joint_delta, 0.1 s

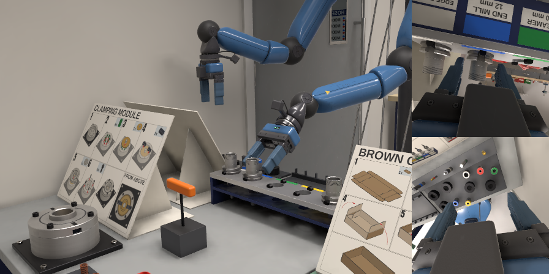R joints 3 28 83 0 -111 -3, 591 -246 239, 0 0 -100, 0 -100 0, 94. L joints -13 13 67 -40 -34 -129, 671 167 121, 80 19 -57, -24 97 0, 59. Torso joints 784. Base. Camera 1239 1097 427, -41 -89 -21, -90 43 -5

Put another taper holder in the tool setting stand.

R500500501500500500500 L492437617551442446500 B500500500
